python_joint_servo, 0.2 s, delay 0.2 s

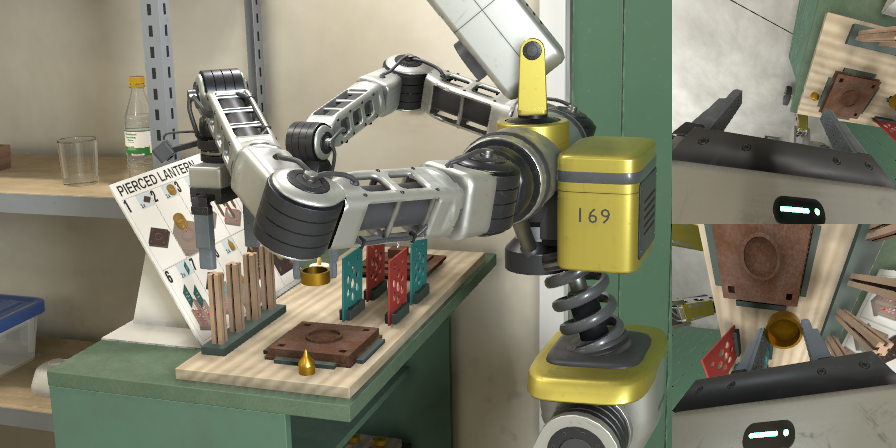R joints 108 10 -105 97 -73 76 -31, 390 21 970, 0 0 -100, 92 39 0, 47. L joints 100 69 -74 112 103 -111 47, 370 311 1079, 0 0 -100, 1 -100 0, 110. Torso joints 398. Base. Camera -365 1546 1440, 41 -88 -23, -91 -42 -4
right.servo_j([1.890, 0.177, -1.839, 1.694, -1.280, 1.335, -0.532])
right.gripper.move(0.047)
left.servo_j([1.739, 1.196, -1.293, 1.963, 1.806, -1.943, 0.826])
left.gripper.move(0.110)
torso.move(0.398)
base.move(0.000, 0.000, 0.000)

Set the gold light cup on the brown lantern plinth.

right.servo_j([1.856, -0.041, -1.843, 1.638, -1.294, 1.280, -0.304])
right.gripper.move(0.037)
left.servo_j([1.739, 1.196, -1.292, 1.964, 1.807, -1.943, 0.828])
